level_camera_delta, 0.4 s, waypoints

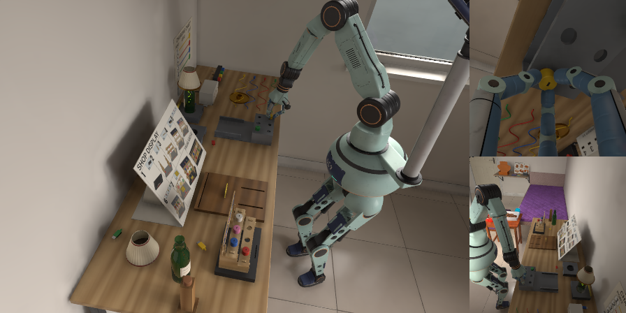R 260 884 1340, -19 98 2, -97 -19 15, 18, tips 0 -17 146, 15 8 146, -15 9 146. Base. Camera 971, 6 66 75, 100 -9 0

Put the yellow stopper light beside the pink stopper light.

R500438499500500500485t500511495i488493494m513492493 B500500500
